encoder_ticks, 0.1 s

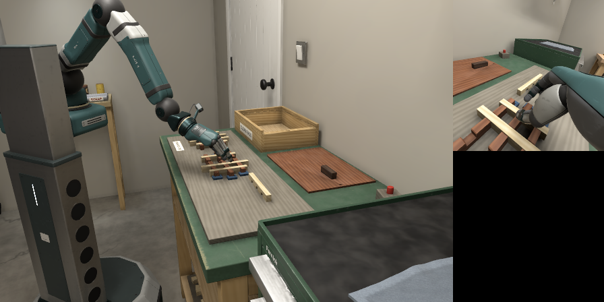R joints 92 43 109 -29 39, 69 -645 68, 36 -43 -83, -53 -82 19, 9, tips 15 29 124, 15 66 125, 6 42 72. Torso joints 662. Base. Camera -855 -1153 465, 83 45 -34, 47 -88 -4
3096,2540,3289,1714,2492,9,15,29,124,15,66,125,6,42,72,662,0,0,2048

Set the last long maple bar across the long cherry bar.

3097,2557,3223,1767,2289,10,15,29,124,15,65,125,6,43,73,662,0,0,2048
